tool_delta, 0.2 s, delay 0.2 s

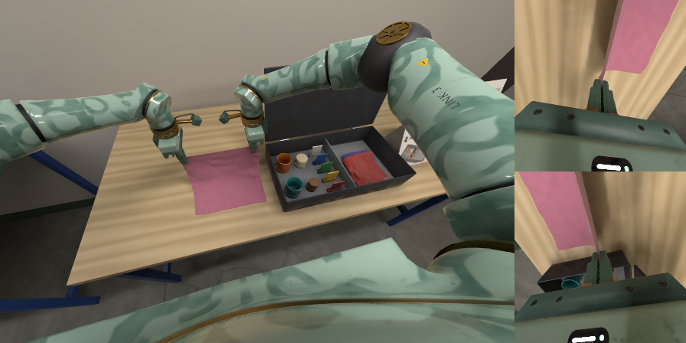R -14 460 422, 0 100 0, -22 0 98, 2. L -251 454 368, 1 100 0, 21 -1 -98, 2. Base. Head -14 55. Camera 604, 0 82 57, 100 0 0

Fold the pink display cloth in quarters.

R500507506499500500498 L500492506501500500499 B500500500
